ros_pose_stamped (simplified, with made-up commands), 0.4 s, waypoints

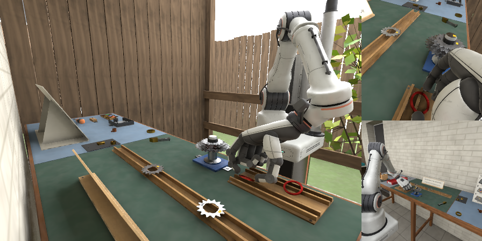R 595 207 14, 42 0 -91, 0 -100 0, 28, tips 23 32 154, 23 101 156, 9 62 105, -14 57 94, -30 56 84. Base. Camera 1059 499 302, -60 -77 -22, -78 62 -2
pose: {position: {x: 0.5950, y: 0.2069, z: 0.0135}, orientation: {x: 0.977, y: -0.001, z: 0.213, w: 0.002}}
gripper: {position: 0.0284}
thumb: {thumb_x: 0.0231, thumb_y: 0.0317, thumb_z: 0.1543}
index: {index_x: 0.0234, index_y: 0.1008, index_z: 0.1564}
middle: {middle_x: 0.0086, middle_y: 0.0621, middle_z: 0.1054}
ring: {ring_x: -0.0139, ring_y: 0.0570, ring_z: 0.0936}
little: {little_x: -0.0304, little_y: 0.0557, little_z: 0.0845}
base: {forward: 0.0000, left: 0.0000, turn_left: 0.000}

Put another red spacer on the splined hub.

pose: {position: {x: 0.5971, y: 0.2066, z: 0.0111}, orientation: {x: 0.977, y: -0.001, z: 0.213, w: 0.002}}
gripper: {position: 0.0283}
thumb: {thumb_x: 0.0230, thumb_y: 0.0317, thumb_z: 0.1542}
index: {index_x: 0.0231, index_y: 0.1006, index_z: 0.1559}
middle: {middle_x: 0.0086, middle_y: 0.0621, middle_z: 0.1055}
ring: {ring_x: -0.0143, ring_y: 0.0567, ring_z: 0.0943}
little: {little_x: -0.0300, little_y: 0.0558, little_z: 0.0849}
base: {forward: -0.0002, left: 0.0000, turn_left: 0.000}
